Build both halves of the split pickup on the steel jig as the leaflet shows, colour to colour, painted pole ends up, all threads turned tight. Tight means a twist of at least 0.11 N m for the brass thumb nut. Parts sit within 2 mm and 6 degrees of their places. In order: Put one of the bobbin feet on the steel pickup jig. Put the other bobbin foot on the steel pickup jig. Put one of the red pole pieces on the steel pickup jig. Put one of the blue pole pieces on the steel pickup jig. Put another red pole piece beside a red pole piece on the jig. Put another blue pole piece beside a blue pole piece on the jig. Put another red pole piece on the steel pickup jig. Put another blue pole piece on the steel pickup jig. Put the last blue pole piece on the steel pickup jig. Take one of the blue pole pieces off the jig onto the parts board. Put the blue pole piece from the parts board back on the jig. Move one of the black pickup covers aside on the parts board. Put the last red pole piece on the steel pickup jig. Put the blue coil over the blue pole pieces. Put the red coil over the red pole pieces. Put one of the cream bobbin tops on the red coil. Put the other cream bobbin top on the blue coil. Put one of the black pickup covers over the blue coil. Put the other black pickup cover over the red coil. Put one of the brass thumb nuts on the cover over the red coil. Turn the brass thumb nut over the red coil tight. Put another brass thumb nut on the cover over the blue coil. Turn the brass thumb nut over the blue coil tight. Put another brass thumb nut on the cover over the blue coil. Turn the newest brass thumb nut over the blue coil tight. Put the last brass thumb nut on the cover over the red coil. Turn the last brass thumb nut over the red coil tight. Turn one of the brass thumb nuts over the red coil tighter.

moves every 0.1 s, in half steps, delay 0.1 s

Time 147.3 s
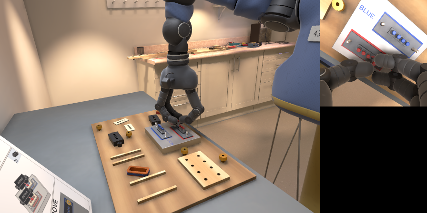C522 R512571389500600500415500553000t500489658i515510660m485508659e486440483

R502500496
R502500498
R504502498
R504502498
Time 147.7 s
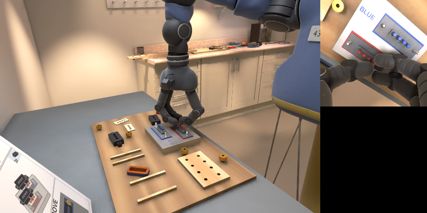C522 R512571389500600500415500553000t500489658i515510660m485508659e486441483

R502502500
R502502500
hold
hold
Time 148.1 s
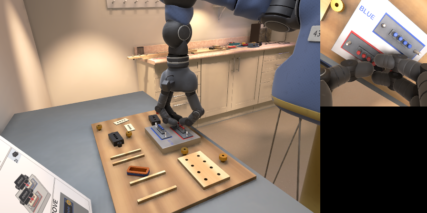C522 R512572389500600500415500553000t500489658i515510660m485508659e486441483

hold
Rt500501500i500499499
Rt500500501i500499500
Rt500498500i500502500m500502500
Rt500497500i500503500m500503500
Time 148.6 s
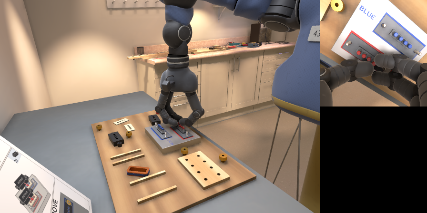C522 R512572389500600500415500553000t500488659i515510660m485508659e486441483

Rt500496499i500504500m500504500
Rm500504500
Rm500504501
hold
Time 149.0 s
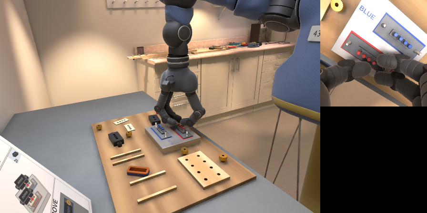C522 R512572389500600500415500553006t500484658i515514660m485512659e486441483

R502496498t500500501
R502492498
R502486498
R504480500
R500476492500504500500t500492500i500508500m500508500
